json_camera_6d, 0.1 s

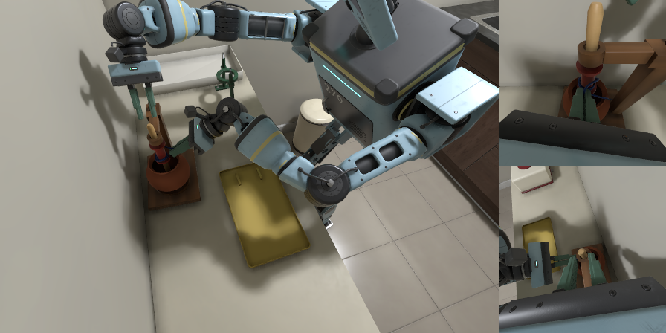R -264 -136 645, 12 94 32, -97 18 -16, 22. L -220 -45 736, -83 48 28, -17 -69 70, 2. Base. Camera 765, 3 -58 -82
{"right": {"position": [-0.264, -0.136, 0.645], "rotation": [0.204, 0.297, -0.933, -0.972, 0.176, -0.156], "gripper": 0.022}, "left": {"position": [-0.220, -0.045, 0.736], "rotation": [-0.528, -0.535, -0.660, -0.170, -0.694, 0.699], "gripper": 0.002}, "base": [0.000, 0.000, 0.000]}

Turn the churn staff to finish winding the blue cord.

{"right": {"position": [-0.263, -0.128, 0.646], "rotation": [0.204, 0.296, -0.933, -0.972, 0.176, -0.156], "gripper": 0.034}, "left": {"position": [-0.220, -0.045, 0.735], "rotation": [-0.528, -0.535, -0.660, -0.170, -0.694, 0.699], "gripper": 0.000}, "base": [0.000, 0.000, 0.000]}
